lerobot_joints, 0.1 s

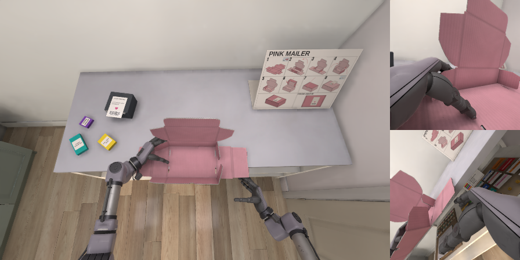R joints -32 22 80 148 -43 -39, 247 -210 764, 38 92 -6, 89 -38 -26, 96, tips 15 -12 123, 26 105 125, 5 106 125, -16 106 122, -40 102 103. L joints -8 12 90 93 -47 -43, 428 128 808, 13 -81 -57, -91 13 -40, 95, tips 28 9 124, 25 -97 126, 5 -104 125, -16 -103 122, -39 -100 104. Torso joints 597. Base. Camera 217 -2 1605, 36 -1 -93, -3 -100 0
{"right_j1.pos": -32.2, "right_j2.pos": 22.4, "right_j3.pos": 79.7, "right_j4.pos": 147.7, "right_j5.pos": -43.5, "right_j6.pos": -39.4, "right_grip.pos": 100, "right_thumb_x.pos": 14.9, "right_thumb_y.pos": -12.0, "right_thumb_z.pos": 123.1, "right_index_x.pos": 25.9, "right_index_y.pos": 104.8, "right_index_z.pos": 124.7, "right_middle_x.pos": 5.0, "right_middle_y.pos": 106.3, "right_middle_z.pos": 125.3, "right_ring_x.pos": -16.1, "right_ring_y.pos": 106.2, "right_ring_z.pos": 121.7, "right_little_x.pos": -39.8, "right_little_y.pos": 102.2, "right_little_z.pos": 103.1, "left_j1.pos": -8.5, "left_j2.pos": 11.7, "left_j3.pos": 89.8, "left_j4.pos": 93.1, "left_j5.pos": -47.4, "left_j6.pos": -43.0, "left_grip.pos": 99, "left_thumb_x.pos": 27.5, "left_thumb_y.pos": 9.1, "left_thumb_z.pos": 123.6, "left_index_x.pos": 25.1, "left_index_y.pos": -97.5, "left_index_z.pos": 126.4, "left_middle_x.pos": 5.0, "left_middle_y.pos": -103.9, "left_middle_z.pos": 125.3, "left_ring_x.pos": -15.9, "left_ring_y.pos": -103.5, "left_ring_z.pos": 121.7, "left_little_x.pos": -39.3, "left_little_y.pos": -100.3, "left_little_z.pos": 104.1, "t1.pos": 597.5, "forward.pos": 0.0, "left.pos": 0.0, "turn_left.pos": 0.0}

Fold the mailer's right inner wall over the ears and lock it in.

{"right_j1.pos": -34.3, "right_j2.pos": 24.2, "right_j3.pos": 86.5, "right_j4.pos": 147.1, "right_j5.pos": -38.9, "right_j6.pos": -36.3, "right_grip.pos": 100, "right_thumb_x.pos": 15.6, "right_thumb_y.pos": -12.6, "right_thumb_z.pos": 122.5, "right_index_x.pos": 25.6, "right_index_y.pos": 105.2, "right_index_z.pos": 124.4, "right_middle_x.pos": 5.0, "right_middle_y.pos": 106.4, "right_middle_z.pos": 125.3, "right_ring_x.pos": -16.1, "right_ring_y.pos": 106.2, "right_ring_z.pos": 121.8, "right_little_x.pos": -39.6, "right_little_y.pos": 102.3, "right_little_z.pos": 103.4, "left_j1.pos": -8.6, "left_j2.pos": 11.6, "left_j3.pos": 87.3, "left_j4.pos": 96.6, "left_j5.pos": -47.5, "left_j6.pos": -49.8, "left_grip.pos": 100, "left_thumb_x.pos": 4.4, "left_thumb_y.pos": 13.2, "left_thumb_z.pos": 120.6, "left_index_x.pos": 25.3, "left_index_y.pos": -94.9, "left_index_z.pos": 127.0, "left_middle_x.pos": 5.0, "left_middle_y.pos": -104.1, "left_middle_z.pos": 125.4, "left_ring_x.pos": -16.1, "left_ring_y.pos": -103.5, "left_ring_z.pos": 121.7, "left_little_x.pos": -39.8, "left_little_y.pos": -100.2, "left_little_z.pos": 104.1, "t1.pos": 596.6, "forward.pos": 0.0, "left.pos": 0.0, "turn_left.pos": 0.0}
